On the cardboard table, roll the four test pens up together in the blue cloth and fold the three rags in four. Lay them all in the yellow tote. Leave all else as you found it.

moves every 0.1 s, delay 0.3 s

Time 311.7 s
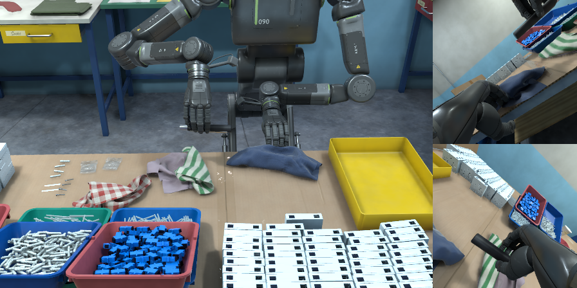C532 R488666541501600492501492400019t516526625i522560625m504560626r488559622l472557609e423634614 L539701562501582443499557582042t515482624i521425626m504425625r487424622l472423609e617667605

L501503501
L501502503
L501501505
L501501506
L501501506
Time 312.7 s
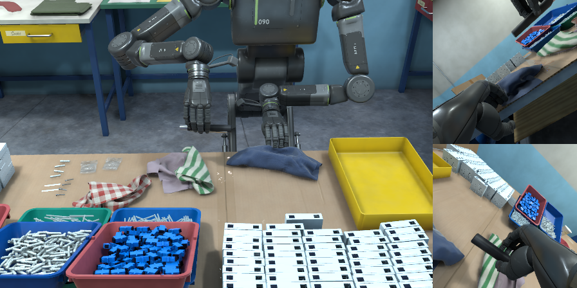C532 R488666541501600492501492400019t516526625i522560625m504560626r488559622l472557609e423635614 L540703565501582442499558582044t515482624i521424626m504422626r487424622l472423609e617668606

L501501504m500504499
hold
Lm500505499
hold
hold
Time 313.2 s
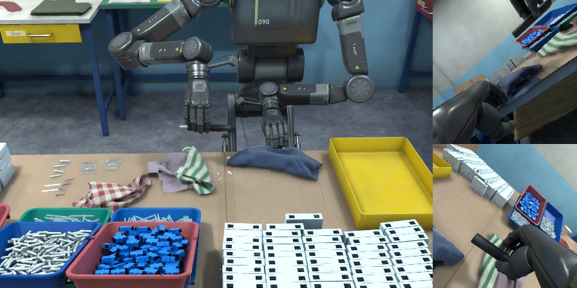C532 R488666541501600492501492400019t516526625i522560625m504560626r488559622l472557609e423635614 L540703567501582442499558582043t515482624i521424626m504424625r487424622l472423609e617668608

L501500499499500500500t500497501i500505500m500501500r501505499l500505500
L501500498498499500500t500496501i500506500r501506499l500506500
L501499497498499501500t500496500i500506500m500499500r500506500
L501499497498500501500t500493500i500507500m500499500r500504500l500505500
L501499496498500500500i500507499r500504500l500505500
L501499496498500500500i500507499r500505500l500505500
L501499497498500500500t500495500i500507500r500505500l500504500
